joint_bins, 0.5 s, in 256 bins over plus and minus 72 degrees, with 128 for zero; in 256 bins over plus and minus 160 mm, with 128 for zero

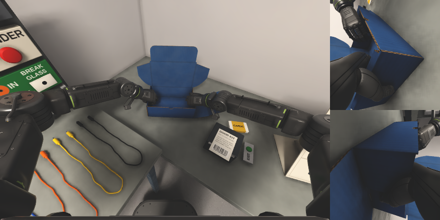R joints 69 48 -91 92 65 -18 -49, 618 -148 32, 71 -4 -70, 6 100 0, 0, tips 7 34 104, 17 45 105, 3 44 106, -10 44 103, -25 43 92. L joints 80 34 -99 82 93 -33 -56, 610 80 33, 45 5 -89, -2 100 5, 10, tips 12 -28 104, 18 -51 105, 3 -52 104, -11 -51 102, -23 -49 92. Torso joints 677. Base. Head 0 50. Camera 131 -1 543, 64 0 -77, 0 -100 0

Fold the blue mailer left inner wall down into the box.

128 128 128 128 128 128 128 0 128 128 128 128 128 128 128 128 128 128 128 128 128 128 128 123 130 136 126 140 127 112 1 130 109 116 127 139 122 129 133 126 128 130 127 129 130 128 128 128 128 128 128 128
